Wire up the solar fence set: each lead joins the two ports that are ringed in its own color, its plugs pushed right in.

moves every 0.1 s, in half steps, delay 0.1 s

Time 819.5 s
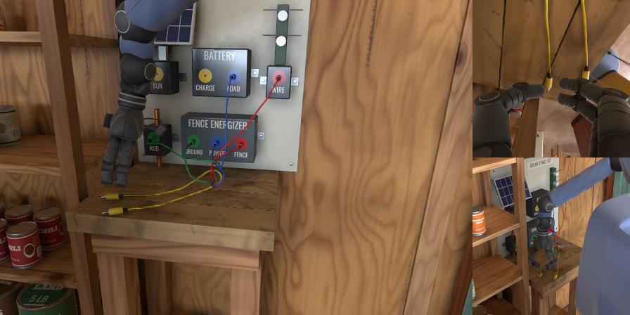C517 R427570424477597488519492402023t500476658i515522660m485522660e519432371

R494528500
R494534500
R494534497
R496526499
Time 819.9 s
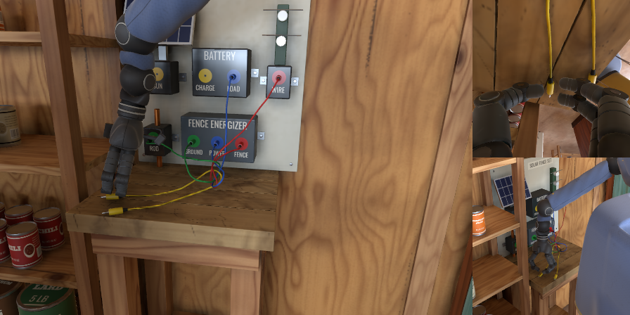C517 R426577424477597488519492402023t500476658i515522660m485522660e518437372

R499516499
R499508499
R499504499
Ri500501501
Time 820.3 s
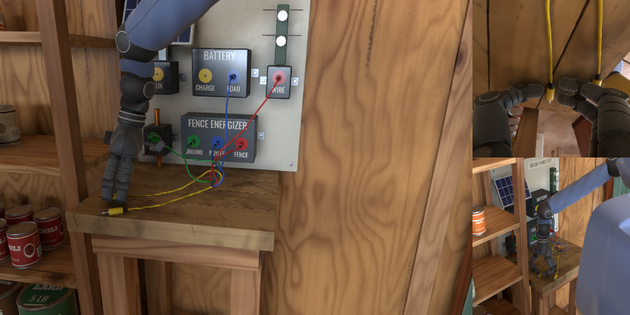C517 R426579424477597488519492402023t500476658i515521659m485522660e518439373

hold
hold
R499500501t500505500i500496501m500495500
hold
hold
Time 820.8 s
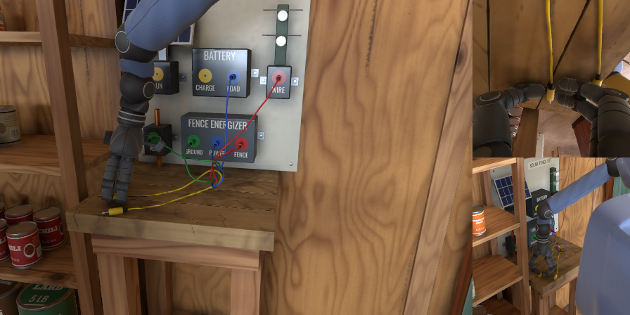C517 R427579424477597488519492402017t500480658i515519659m485519660e518439373

Rt500503500i500496501m500495500
Rt500503500i500496501
Rt500503500m500495500
Rt500503500i500496501m500495500
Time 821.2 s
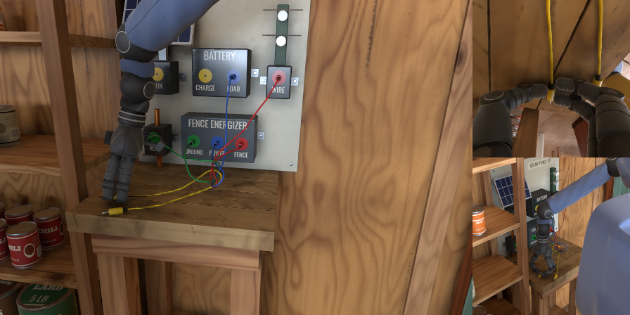C517 R427579424477597488519492402009t500483658i515515659m485514660e518439373

Rt500504500i500496501m500500501
Rt500498500m500501500
Rt500499500i500501501m500499499
Rt500503498i500499500m500496498
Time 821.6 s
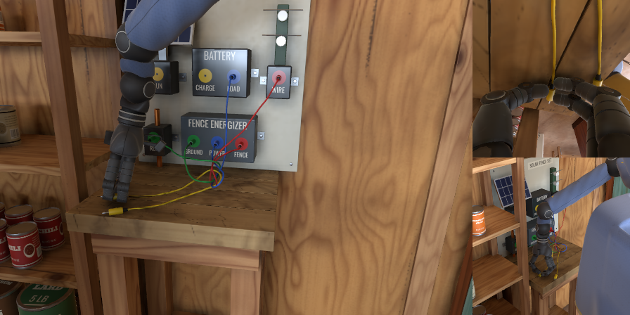C517 R427579424477597488519492402007t500483659i515513659m485514660e518439373

hold
R499500499i500498500m500496499
Rt500504498
Rm500495498
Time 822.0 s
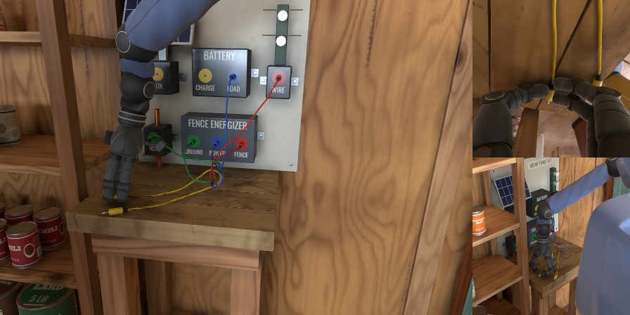C517 R427579424477597488519492402006t500484658i515513659m485513661e518439373

Rt500505497i500498499
hold
Rt500506497i500497499m500494497
hold
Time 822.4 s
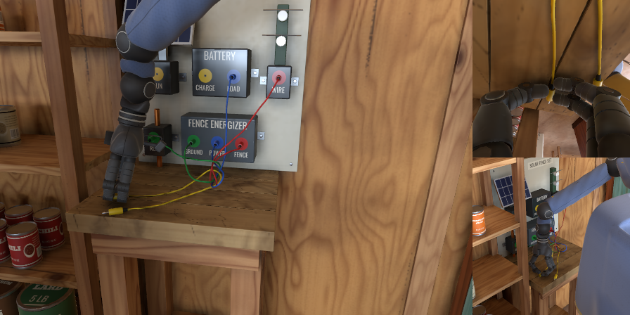C517 R427579424477597488519492402006t500485658i515512659m485513661e518439372

hold
Rt500507496i500496498m500492496
hold
hold
Rt500509495i500495498m500491495
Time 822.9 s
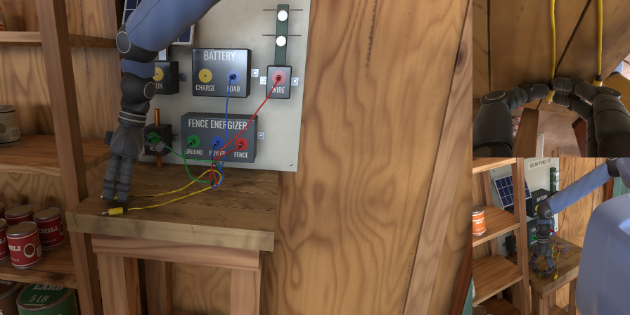C517 R427579424477597488519492402005t500485658i515512658m485513661e518439372

R497494500
R497484500i500494498m500490495
R499468499500510500500t500510495
R499452499500528500500t500511494i500493497m500489494
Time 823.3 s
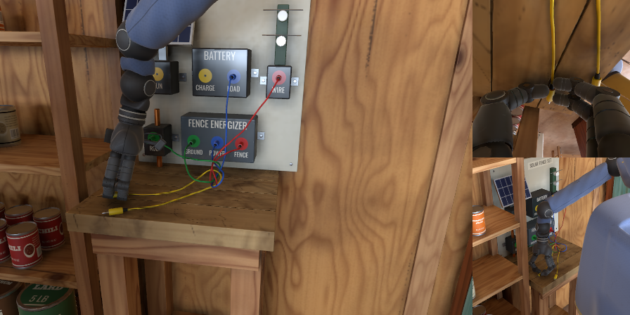C517 R427576424477597489516492402005t500485658i515511659m485513661e519438371

R501438501500540500500e534480472
R507430507501548501500t500512493i500492497m500488494e535478467
R512430511501550501500i500492496
R513434512500550500500t500513492m500487493
